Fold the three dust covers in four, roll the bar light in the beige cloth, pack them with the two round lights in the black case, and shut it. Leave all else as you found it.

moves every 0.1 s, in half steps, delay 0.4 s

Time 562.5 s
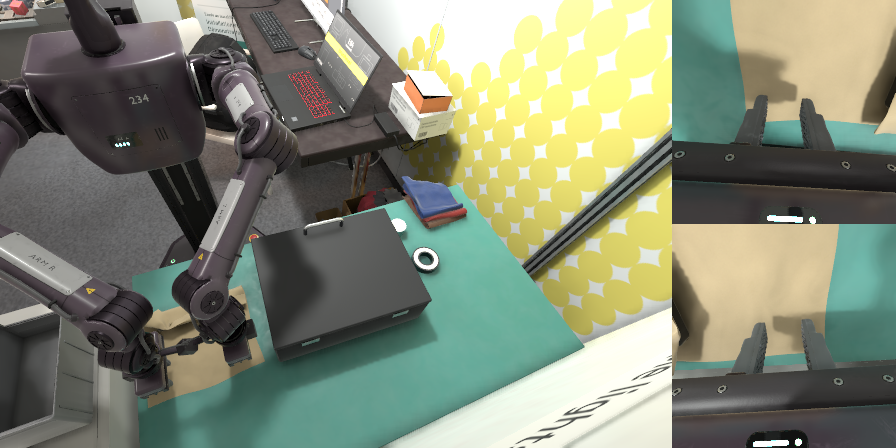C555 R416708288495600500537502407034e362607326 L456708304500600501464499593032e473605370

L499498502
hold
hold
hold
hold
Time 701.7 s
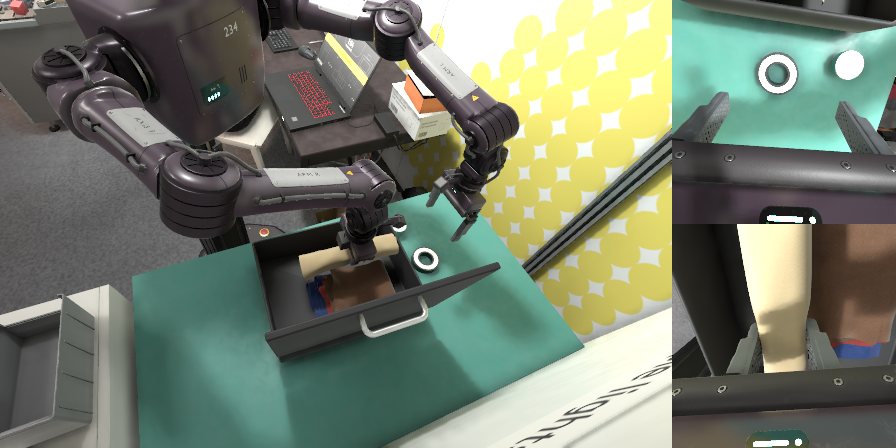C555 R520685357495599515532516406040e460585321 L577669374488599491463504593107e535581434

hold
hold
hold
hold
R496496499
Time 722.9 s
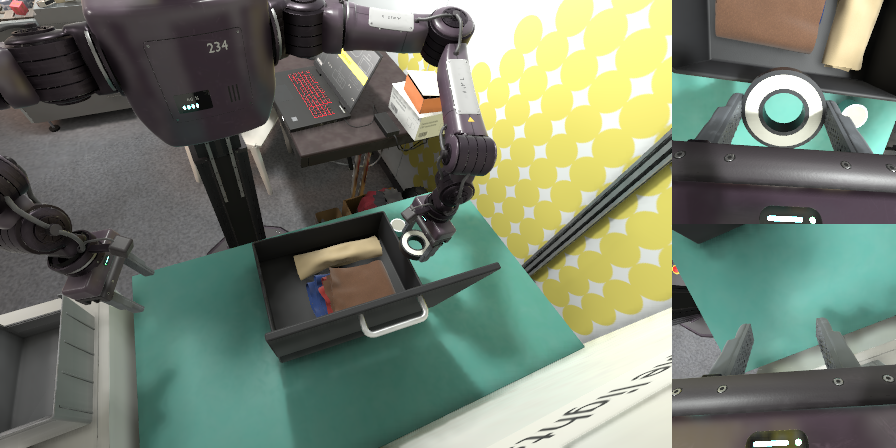C555 R418651315528596502506500400062e329578337 L557676359487599495464500593078e562583433

Re502502496 L429500467
L427498465498502501500
L425498465
L423502466500502500500
L425500465
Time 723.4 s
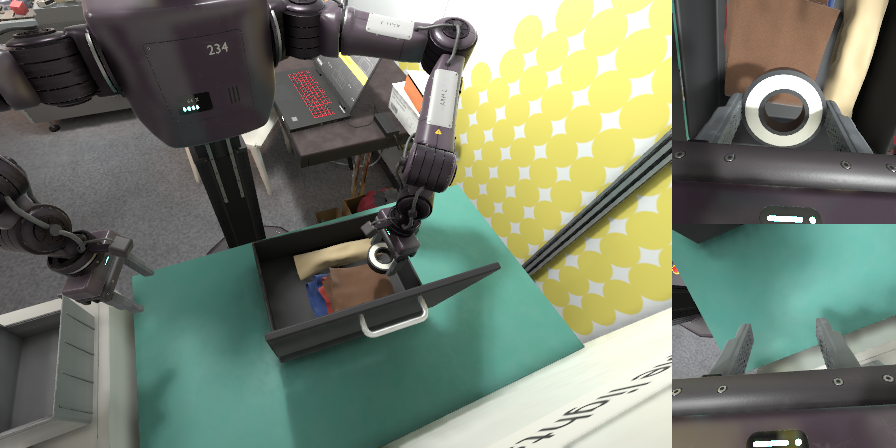C555 R418651315528596502506500400062e329579337 L536675349487599496464500593078e561583422

L426502467500502500500
L430502469
L434502470497502500500
L438502472
L443502476500502500500
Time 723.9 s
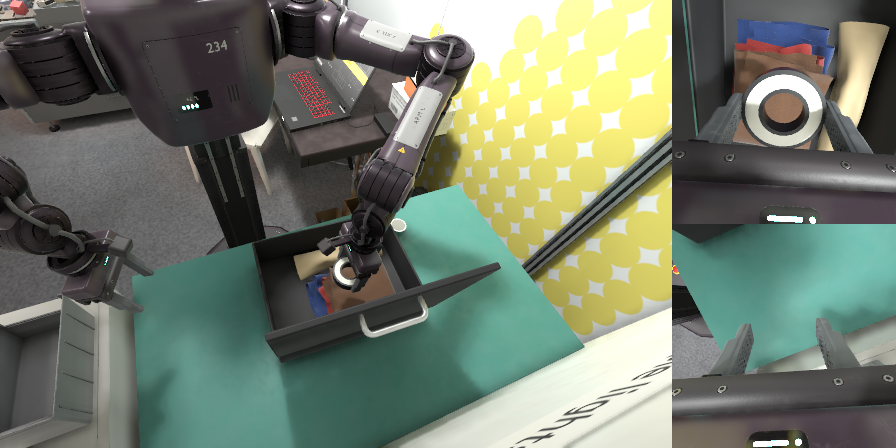C555 R418651315528596502506500400062e329579337 L515676338487599496466500594078e556584406

L451504480
L458508482500502500500
L461516482
L462524484
L466534489498500501500
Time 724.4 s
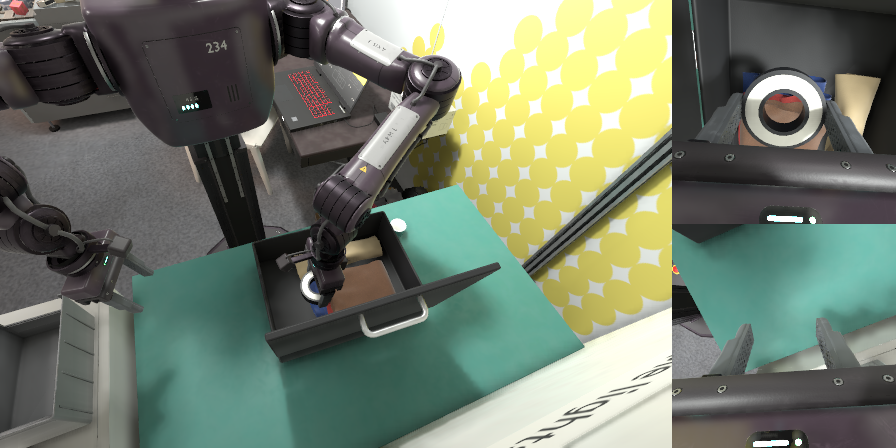C555 R418651315528596502506500400062e329579337 L497677330487599496468500595078e548587392

L471540489
L482540494
L489536496
L496534501e486510488
L498530501e488510491
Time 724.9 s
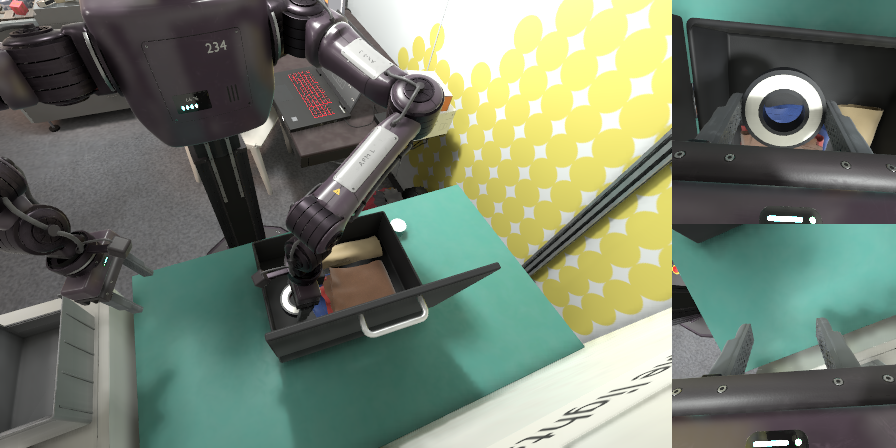C555 R418651315528596502506500400062e329579337 L487684325487599496468500595078e541591383

L500528503
L500528503
L501528502
L500526503
L501520504
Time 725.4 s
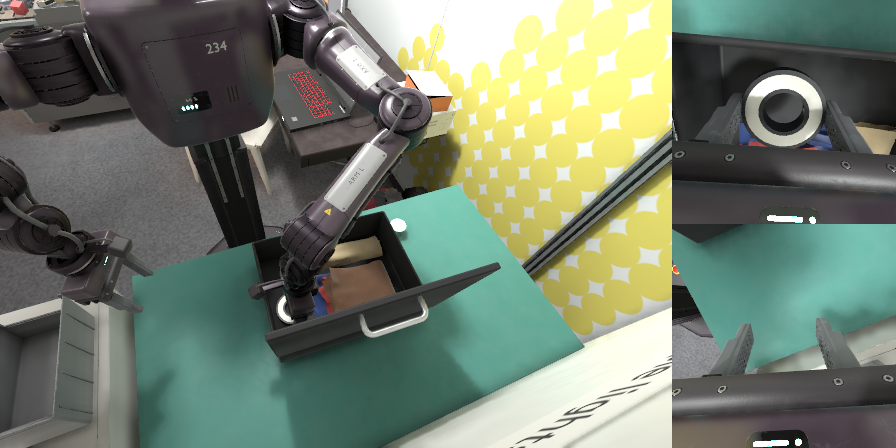C555 R418651315528596502506500400062e329579337 L484695324487599495468500595078e536597380

L502512503
L502506503
hold
L500498503
hold
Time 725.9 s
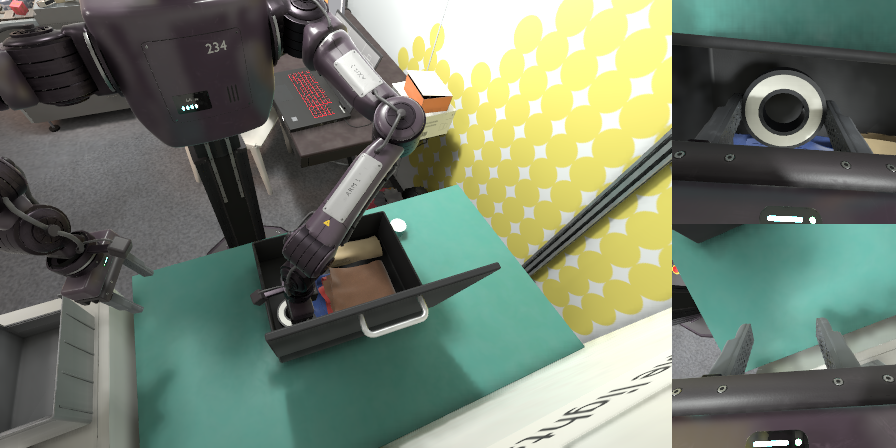C555 R418651315528596502506500400062e329579337 L484702324487599495468500595078e535601380

hold
L501506502
L502516503
L501520504
L501518502
L501510502
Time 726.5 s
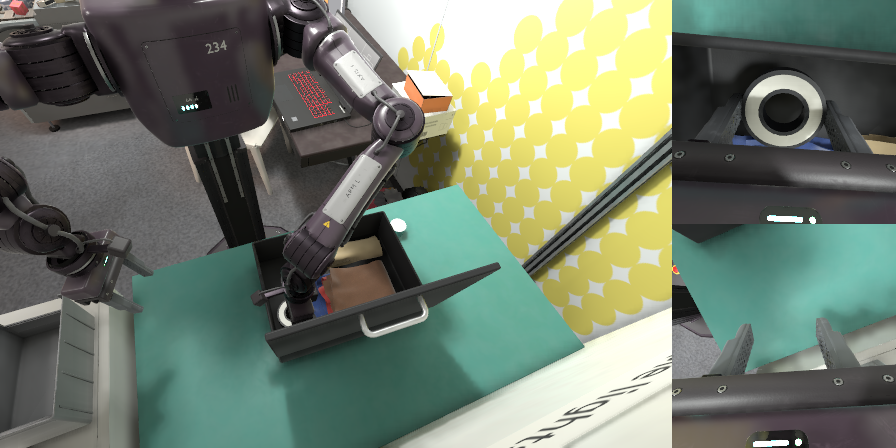C555 R418651315528596502506500400062e329579337 L484703324487599495468500595078e534601380

hold
hold
hold
hold
hold
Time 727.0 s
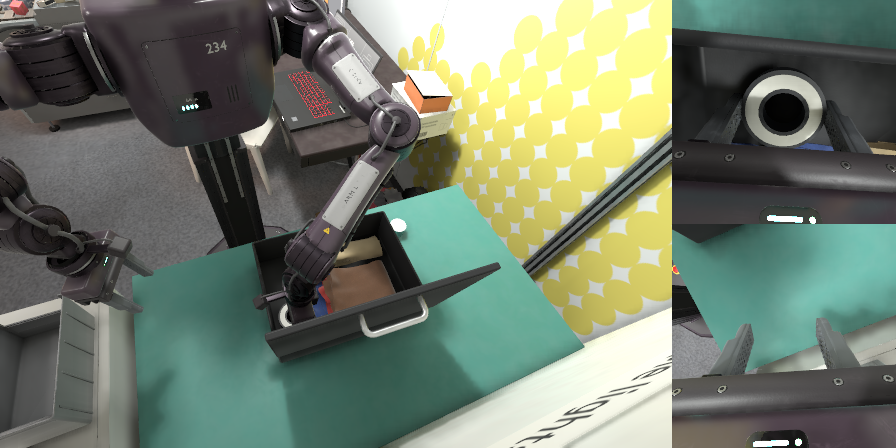C555 R418651315528596502506500400062e329579337 L485707324487599495468500595078e533604380

L502498503
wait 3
L500500503
L500500503502500499500
L500502503
L501504502
L502504503
L501504504
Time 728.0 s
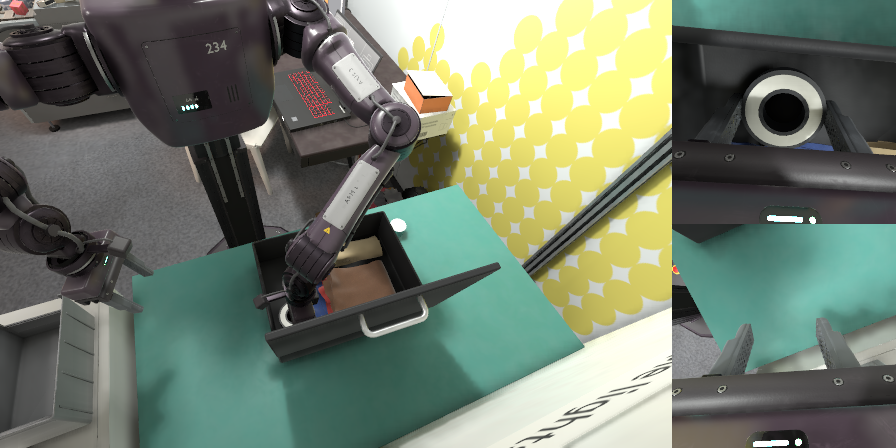C555 R418651315528596502506500400062e329579337 L485707324487599495468500595078e533604380

L500504503
L501504502
L501504502
L500504503
L500504503
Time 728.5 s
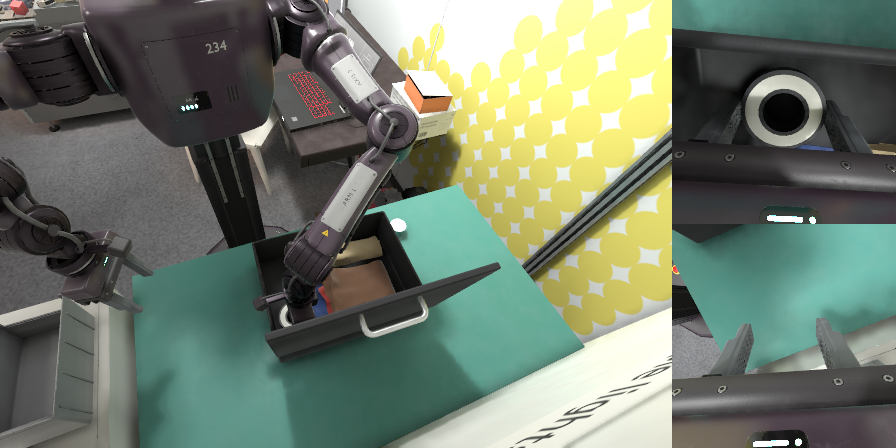C555 R418651315528596502506500400062e329579337 L485709324487599496468500595078e532605380

L500508503
L501498502
hold
hold
hold
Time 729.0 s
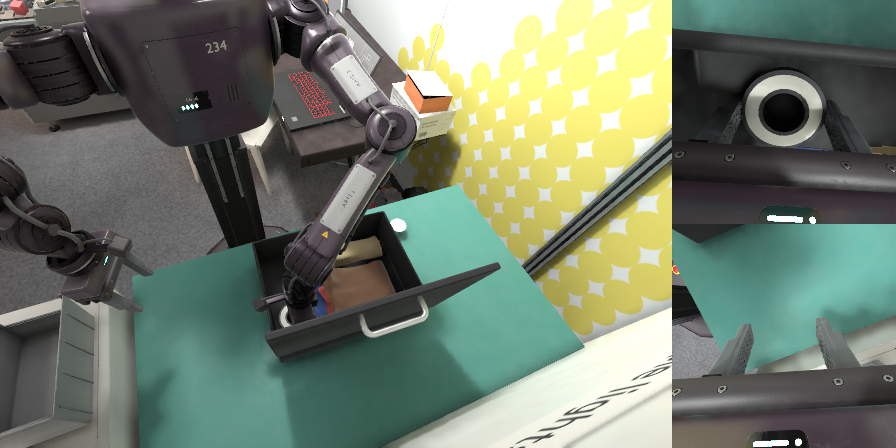C555 R418651315528596502506500400062e329579337 L485710324487599496468500595078e532605379

hold
hold
L501498504500500500516
hold
hold
